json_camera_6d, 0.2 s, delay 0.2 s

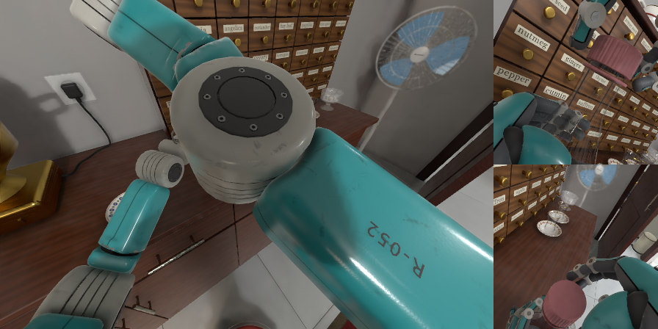R -94 -143 331, -18 35 92, 92 -27 28, 42, tips 7 5 82, 17 56 83, 4 57 83, -6 28 38, -14 27 34. L -80 -108 387, 83 -38 41, 55 69 -47, 31, tips 11 0 83, 14 -42 83, 4 -40 83, -8 -46 81, -19 -65 70. Camera 376, 0 -73 -68
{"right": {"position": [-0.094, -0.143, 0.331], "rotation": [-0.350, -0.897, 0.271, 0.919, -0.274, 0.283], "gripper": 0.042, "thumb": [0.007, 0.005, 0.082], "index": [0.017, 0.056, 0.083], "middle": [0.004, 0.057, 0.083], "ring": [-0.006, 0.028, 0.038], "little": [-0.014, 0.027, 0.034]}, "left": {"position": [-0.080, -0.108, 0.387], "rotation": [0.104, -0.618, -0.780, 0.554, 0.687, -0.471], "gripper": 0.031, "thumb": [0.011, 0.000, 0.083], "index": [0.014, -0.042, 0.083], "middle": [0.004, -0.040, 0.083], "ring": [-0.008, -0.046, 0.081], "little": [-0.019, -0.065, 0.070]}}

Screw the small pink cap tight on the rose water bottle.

{"right": {"position": [-0.091, -0.145, 0.323], "rotation": [-0.387, -0.898, 0.210, 0.883, -0.294, 0.366], "gripper": 0.063, "thumb": [0.010, -0.008, 0.081], "index": [0.016, 0.070, 0.082], "middle": [0.004, 0.070, 0.083], "ring": [-0.006, 0.027, 0.043], "little": [-0.014, 0.026, 0.038]}, "left": {"position": [-0.081, -0.106, 0.388], "rotation": [0.100, -0.621, -0.777, 0.557, 0.682, -0.473], "gripper": 0.016, "thumb": [0.010, -0.012, 0.084], "index": [0.013, -0.034, 0.080], "middle": [0.003, -0.037, 0.082], "ring": [-0.008, -0.042, 0.079], "little": [-0.019, -0.065, 0.069]}}
